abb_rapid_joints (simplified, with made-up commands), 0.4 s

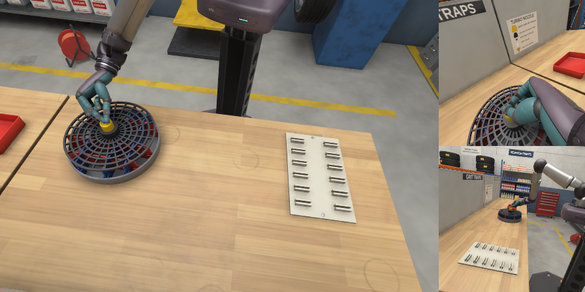R joints -3 68 -35 99 -37 -63 105, 643 -105 128, 47 63 -62, 82 -58 3, 0, tips 22 36 125, 19 43 122, 7 43 65, -10 41 58, -21 40 53. Torso joints 826. Base. Camera 893 352 630, -54 -22 -82, -45 89 5
MoveAbsJ [-3.3,68.0,-35.5,99.0,-37.1,-62.6,104.6], v10, fine, tool0;
g_MoveTo 0.0;
Set_thumb [22.3,36.4,124.6];
Set_index [18.5,42.8,122.0];
Set_middle [6.5,43.3,64.8];
Set_ring [-9.5,40.7,57.7];
Set_little [-21.1,39.9,52.6];
Set_torso [826.3];
Set_base [0.0,0.0,0.0];

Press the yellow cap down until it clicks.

MoveAbsJ [-3.8,62.7,-38.4,103.0,-42.7,-62.0,106.8], v80, fine, tool0;
g_MoveTo 0.5;
Set_thumb [15.5,27.1,123.1];
Set_index [16.0,66.8,125.0];
Set_middle [6.5,45.1,70.8];
Set_ring [-9.5,39.9,61.4];
Set_little [-21.4,39.3,58.2];
Set_base [-0.2,0.2,0.0];
